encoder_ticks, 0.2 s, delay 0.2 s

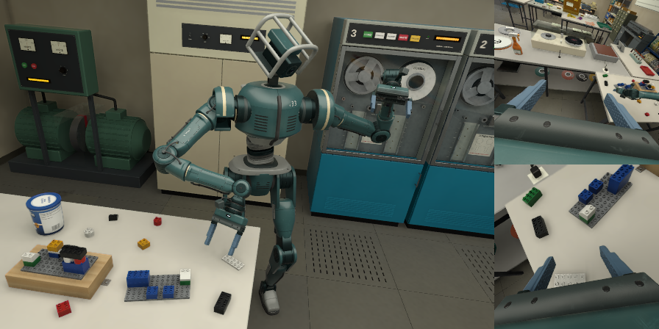R joints 54 45 -81 109 -157 93 106, 486 -263 81, 48 -41 -77, -65 -76 0, 84. L joints 3 69 63 129 -74 90 10, 330 356 513, 80 -42 -43, -45 -89 3, 110. Torso joints 452. Base. Camera 1333 -388 818, -87 20 -44, 19 98 7
2658,2564,1131,3290,257,3104,3254,84,2080,2828,2760,3513,1207,3067,2164,110,452,0,0,2048

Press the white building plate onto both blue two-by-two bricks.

2718,2404,1015,3203,311,3202,3445,84,2080,2828,2760,3514,1207,3067,2164,110,452,0,0,2048
